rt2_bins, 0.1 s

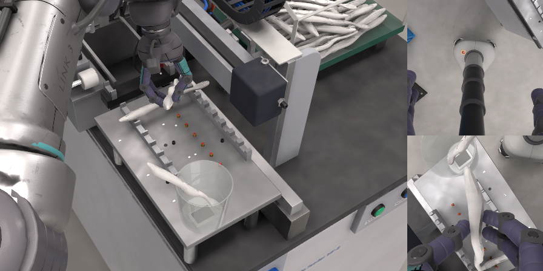R 402 -210 1078, -19 -19 -96, -25 96 -14, 7, tips 0 -8 96, 8 10 97, -8 10 97. L 326 17 1295, 0 0 -100, 0 -100 0, 83, tips 0 50 96, 8 -49 97, -8 -49 97. Camera -145 -352 1657, 64 11 -76, 20 -98 3

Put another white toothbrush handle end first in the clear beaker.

0 122 124 138 124 150 141 255 128 128 128 128 128 128 128 128 128 128 128 128 128 128 128 0 128 128 128 128 128 128 128 128 128
